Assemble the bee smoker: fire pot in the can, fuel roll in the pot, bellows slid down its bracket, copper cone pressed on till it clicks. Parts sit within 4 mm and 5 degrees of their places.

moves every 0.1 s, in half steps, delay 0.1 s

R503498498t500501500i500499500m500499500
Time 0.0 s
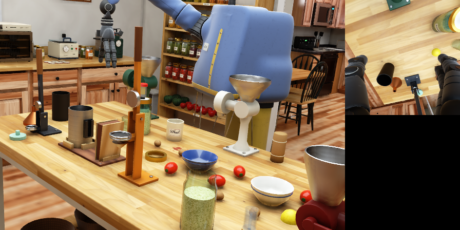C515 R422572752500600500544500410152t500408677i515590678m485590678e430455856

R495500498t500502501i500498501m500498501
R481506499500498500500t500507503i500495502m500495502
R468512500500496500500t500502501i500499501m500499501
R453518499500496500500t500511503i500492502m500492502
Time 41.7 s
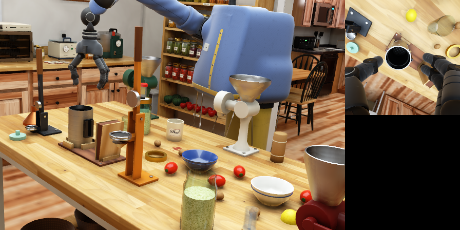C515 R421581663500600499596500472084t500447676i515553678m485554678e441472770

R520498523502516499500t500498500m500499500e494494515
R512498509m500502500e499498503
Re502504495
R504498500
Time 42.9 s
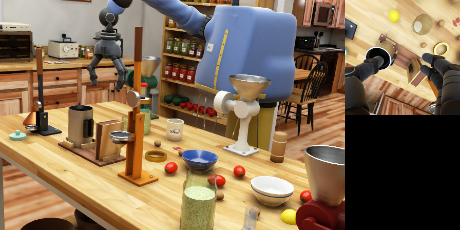C515 R447581653500600500597500477086t500445676i515553678m485553678e453470761

B464500561
B461499567
B458499572
B455499576
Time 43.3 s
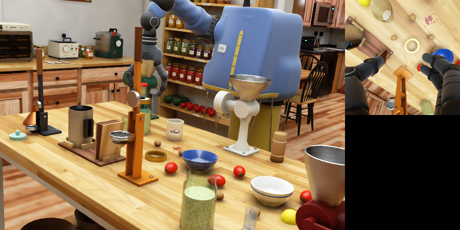C515 R495581635500600500600500497086t500445676i515553678m485553678e478470742

B454498576
B454498577
B455499577
B457499573
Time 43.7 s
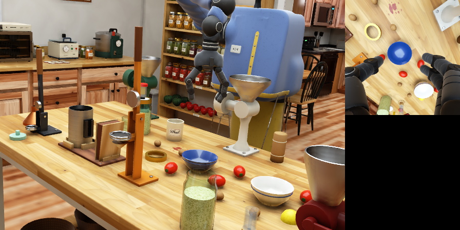C515 R553581628500600500598500520086t500445676i515553678m485553678e511470727

B459499569
B463499563
B467499557
B472500548
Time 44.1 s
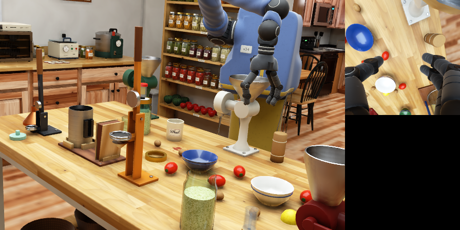C515 R601581632500600500592500539086t500445676i515553678m485553678e541470721

B477500538
B483500528
B489500519
B495500508
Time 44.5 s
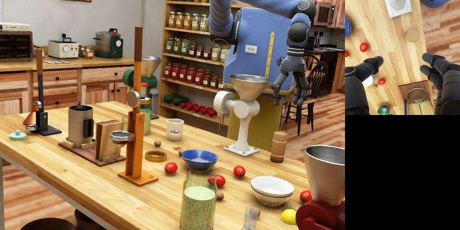C515 R624581637500600500588500548086t500445676i515553678m485553678e556471721

hold
hold
hold
hold
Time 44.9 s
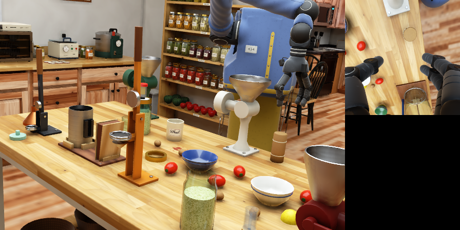C515 R624581637500600500588500548086t500445676i515553678m485553678e556470721

hold
hold
hold
R502508512500506500500t500501500
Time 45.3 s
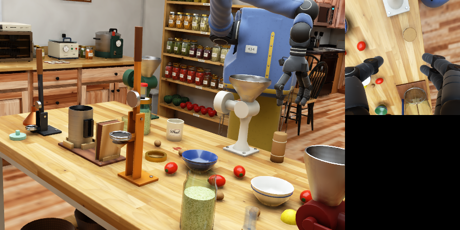C515 R624581638500600500588500548086t500445676i515553678m485553678e555470721

R503520526500512500500
R503536537500520500500t500505500i500496500m500497500
R503550546500526500500t500503500i500497500
R502568552500528500500t500504500i500497500m500497500
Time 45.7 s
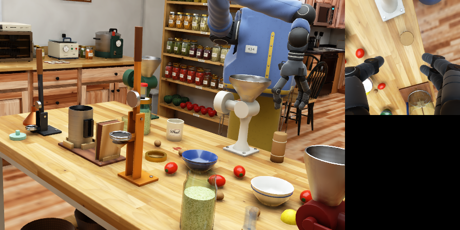C515 R624589645500600499594500534080t500448676i515551678m485552678e549475720

R503576549500528500500t500510499i500492499m500492499e472552486
R503574537503524501500t500502500i500498500m500498500e483550487
R506564522502518499500t500498500e491550484
R504546511500510500500
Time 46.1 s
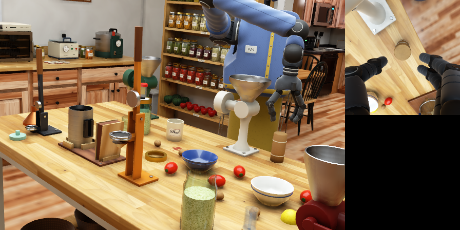C515 R624606653500600500599500517073t500452676i515548678m485548678e544486717

R503528505500504500500
R502512503500502500500
hold
hold
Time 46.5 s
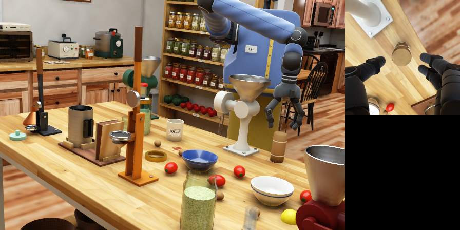C515 R624610653500600500599500514076t500450676i515548678m485549678e543488717

hold
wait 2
R504498500
hold
hold
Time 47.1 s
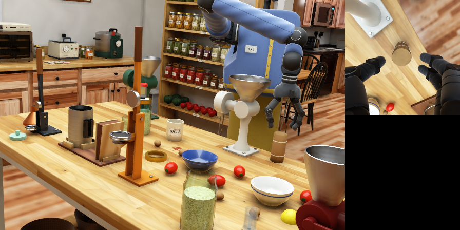C515 R624610653500600500599500515076t500450676i515548678m485549678e543489716

hold
R499508503t500502500i500499500m500499500
R498522501t500505500i500497500m500497500
R497532499t500501500i500499500m500499500
R500532500t500504500i500496500m500496500
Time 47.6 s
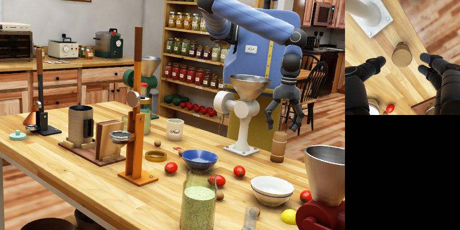C515 R623613653500600500599500515072t500453676i515547678m485547678e543492716

R504526502t500501500i500498500m500497500
R504518502t500503500i500498500
R504508502t500500501m500499500
hold
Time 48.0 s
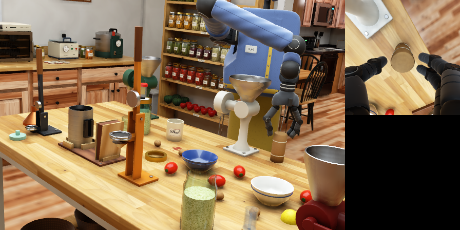C515 R623619653500600500599500515068t500454676i515545678m485545678e543495715

R501498502t500499500
Rt500505500i500496500m500496500
Ri500495500m500495500
Rt500505500i500495500m500495500
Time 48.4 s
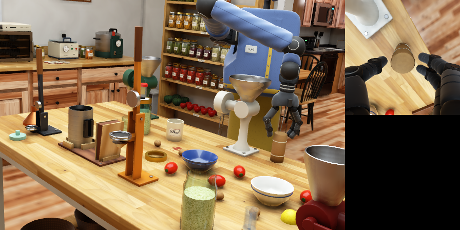C515 R623619653500600500599500515065t500456677i515543678m485543678e543495715

Rt500506500i500495500m500495500
Rt500506500i500495500m500495500
Rt500506500i500495500m500495500
Rt500506500i500495500m500494500
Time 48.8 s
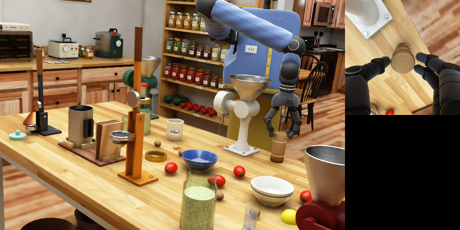C515 R623619653500600500599500515052t500463677i515537678m485537678e543495715

Rt500501500i500494500m500499500
Rt500502499i500499499m500498499
Rt500506498i500497499m500496499
Rt500508498
hold
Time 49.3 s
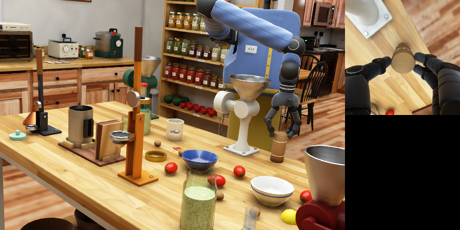C515 R623619653500600500599500515049t500464677i515535678m485536678e543495715

Rt500506499i500496499m500495499
hold
hold
R503484501
R503468501e500484504
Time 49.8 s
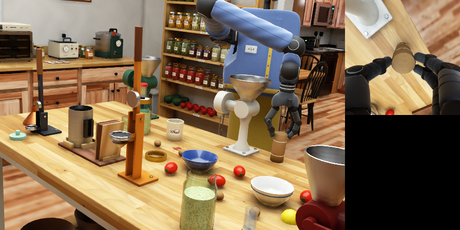C515 R623618653500600500599500515048t500465677i515535678m485536678e543494715

R504448502e502468508
R504430502e501462511
R503414501e502454515
R501408502e505446518
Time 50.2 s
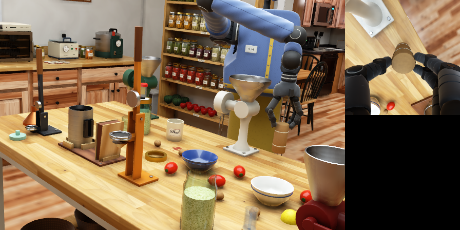C515 R623604653500600500599500515048t500465677i515535678m485536678e542485718

R501404497e519422526
R500404491500498500500e526420526
R498406480500494500500e525440520
R493412467501490502500e528456514
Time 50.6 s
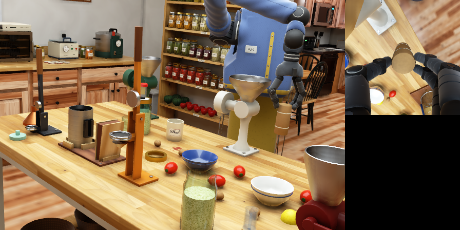C515 R622580649500600499598500518048t500465677i515535678m485536678e546468724

R488424450501484502500e541468507
R484440435500480500500e548480500
R484460431500480500500e553492493
R485476433500480500500
